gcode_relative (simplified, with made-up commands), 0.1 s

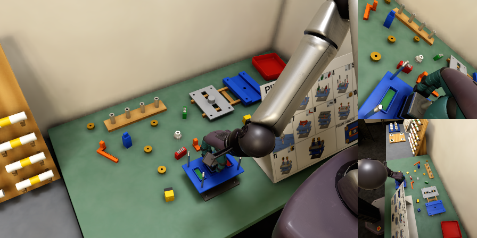R 404 35 78, 0 2 -100, 99 -17 -1, 30, tips 14 21 124, 24 66 126, 6 66 125, -10 43 56, -22 42 51. Camera 64 433 807, 53 -43 -73, -63 -78 0

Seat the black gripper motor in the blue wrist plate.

G91 G1 X0.0 Y0.1 Z-2.3 A0.0 B0.0 C0.0 S15.5
